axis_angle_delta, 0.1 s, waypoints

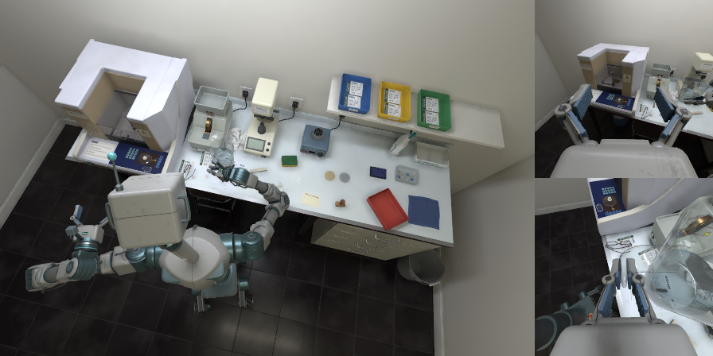R 430 -60 255, 47 67 -57, 84 -54 5, 8. L 188 313 535, 100 -2 -7, -3 -100 -3, 96. Base. Camera -156 -218 1496, 38 -9 -92, -10 -99 5

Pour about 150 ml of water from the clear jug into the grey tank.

right position: -0.1 0.1 0.2; rotation: -0.61 -0.73 -0.33 0.4; gripper: 0.0
left position: -0.1 0.2 0.0; rotation: 0.57 -0.82 0.00 0.1
base: 2.7 7.8 6.8
